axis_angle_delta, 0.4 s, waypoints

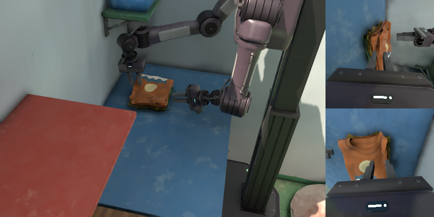R 534 -32 111, -14 -7 -99, 99 4 -15, 28. L 345 -19 73, 93 -18 -31, 30 -9 95, 17. Base. Camera 136 1156 987, 17 -75 -64, -97 -24 2

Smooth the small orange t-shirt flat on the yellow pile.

right position: -0.5 -1.6 1.3; rotation: -0.82 -0.56 0.15 11.8
left rotation: -0.11 -0.56 -0.82 0.1
base: 0.0 0.0 0.0
